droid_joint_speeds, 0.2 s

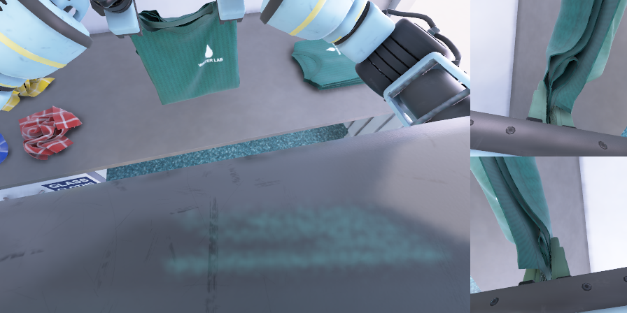R joints 89 19 -61 88 39 -91 -36, 635 -91 1113, 64 1 -77, 77 1 64, 9. L joints 89 22 -62 90 40 -90 -35, 636 110 1110, 65 1 -76, -76 1 -65, 8. Torso joints 490. Base. Head -12 63. Camera 111 -12 1394, 44 -9 -89, -20 -98 0

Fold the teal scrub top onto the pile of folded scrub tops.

[0.00, -0.01, 0.00, 0.00, 0.00, 0.00, 0.00, 0.94, 0.00, 0.00, 0.00, 0.00, 0.00, 0.00, 0.00, 0.95, 0.000, 0.102, -0.152, 0.01, 0.00, 0.00]
